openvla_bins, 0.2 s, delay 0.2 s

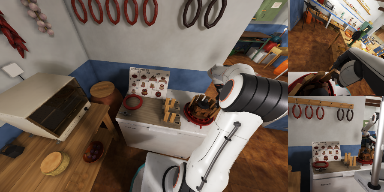R 564 84 712, 3 69 72, 75 46 -47, 8, tips 21 52 176, 33 82 178, 9 82 177, -14 61 80, -31 59 72. Base. Head 12 46. Camera 1637, 0 -69 -72

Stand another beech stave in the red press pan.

126 127 130 128 128 128 0 128 128 128 128 128 128 128 128 128 128 128 128 128 128 128 128 128 128 128 128
